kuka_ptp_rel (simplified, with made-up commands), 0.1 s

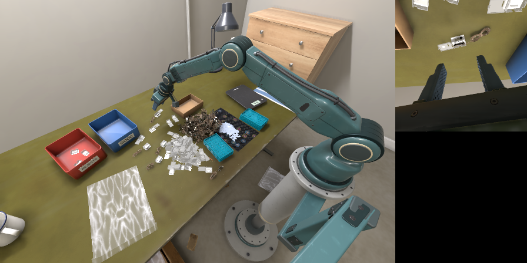R joints -12 66 60 -3 23 -4, 709 162 829, 48 15 -86, -30 95 0, 50. Camera 78 448 1364, 49 -44 -75, -67 -75 0

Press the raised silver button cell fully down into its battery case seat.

; hold
